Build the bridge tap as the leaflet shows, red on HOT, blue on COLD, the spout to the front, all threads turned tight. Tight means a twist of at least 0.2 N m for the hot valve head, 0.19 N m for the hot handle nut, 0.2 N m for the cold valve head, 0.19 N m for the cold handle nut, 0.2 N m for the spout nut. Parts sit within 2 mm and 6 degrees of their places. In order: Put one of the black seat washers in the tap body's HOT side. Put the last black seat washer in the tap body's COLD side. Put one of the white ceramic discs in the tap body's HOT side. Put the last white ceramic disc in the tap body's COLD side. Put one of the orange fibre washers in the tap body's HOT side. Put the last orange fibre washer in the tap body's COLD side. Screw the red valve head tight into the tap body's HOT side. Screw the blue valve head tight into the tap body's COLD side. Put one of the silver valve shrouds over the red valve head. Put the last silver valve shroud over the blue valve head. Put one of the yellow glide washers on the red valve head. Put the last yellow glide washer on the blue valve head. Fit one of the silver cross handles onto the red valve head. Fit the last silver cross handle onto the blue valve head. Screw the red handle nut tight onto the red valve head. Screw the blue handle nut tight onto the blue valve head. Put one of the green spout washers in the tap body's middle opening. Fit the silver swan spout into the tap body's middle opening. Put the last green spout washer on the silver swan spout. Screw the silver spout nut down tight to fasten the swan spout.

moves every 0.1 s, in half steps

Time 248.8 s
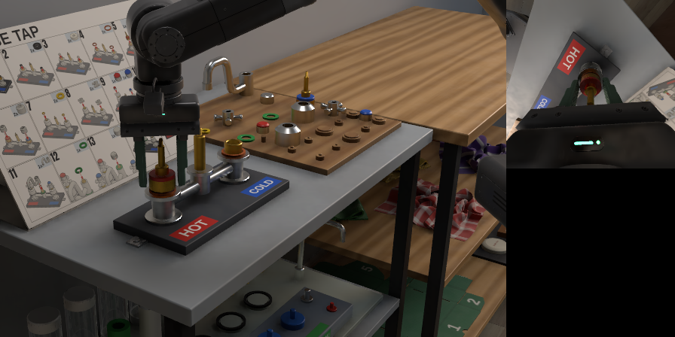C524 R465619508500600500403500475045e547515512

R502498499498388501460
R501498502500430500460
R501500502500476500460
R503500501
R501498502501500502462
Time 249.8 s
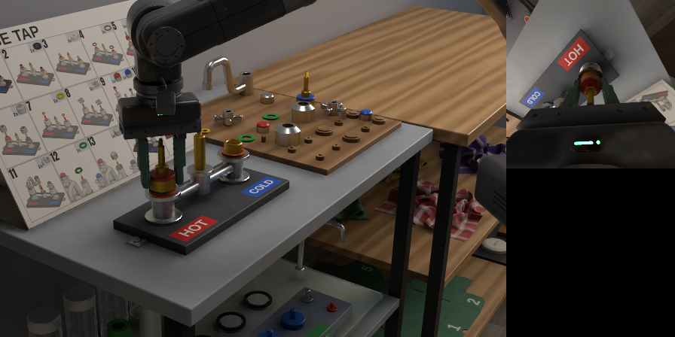C524 R465619508500600500402500480039e547515512

R503498501500620500500
R503498501500620500500
R503498501500620500500
R503498501500620500500
R503498501500620500500
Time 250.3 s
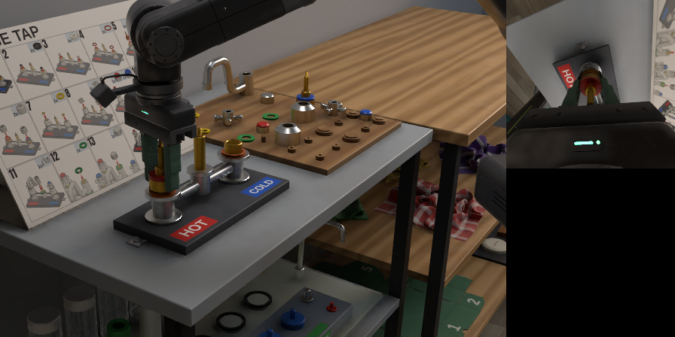C524 R465619508500600500440500580039e547515512

R503498501500620500500
R503498501500620500500
R503498501500618500500
R503498501500618500500
R502498499500620500500
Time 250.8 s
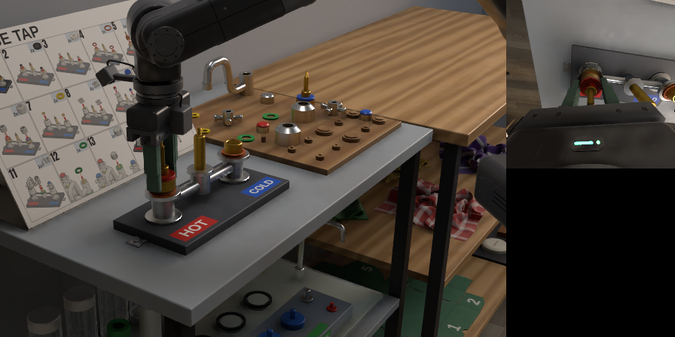C524 R465619508500600500536500593039e547515512

R502498499500620500500
R502498499500620500500
R502498499500620500500
R502498499500618500500
R502498499500618500500
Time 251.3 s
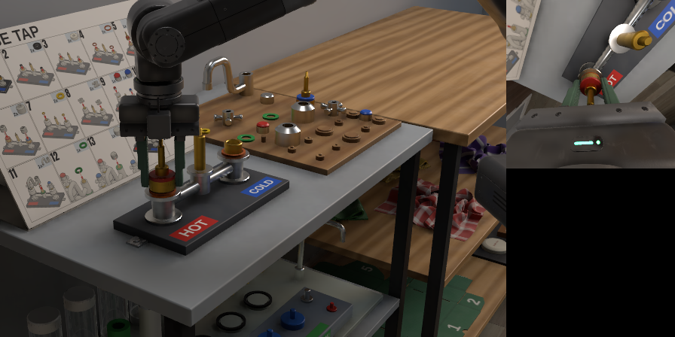C524 R465619508500600500600500497039e547515512

R502498499500620500500
R502498499500620500500
R502498499500620500500
R502498499500612500510
R502498499500570500506
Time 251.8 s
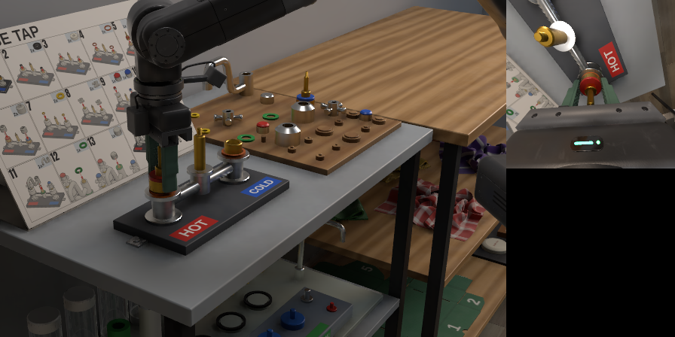C524 R465619508500600500552500414039e547515512

hold
hold
hold
hold
R501500502500450500500
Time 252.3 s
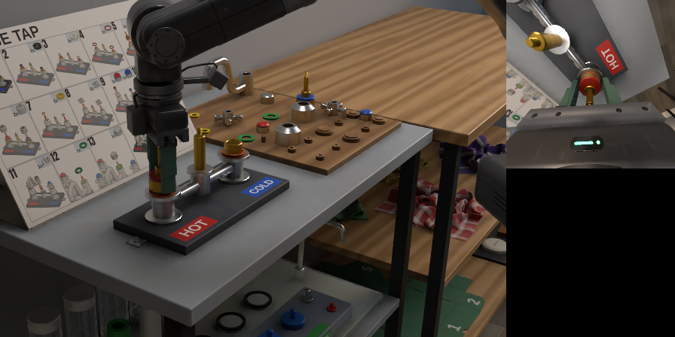C524 R465619508500600500543500410045e547515512

R501500502500400500500
R503498501500384500500
R503498501500382500500
R503498501500380500500
R503498501500380500500
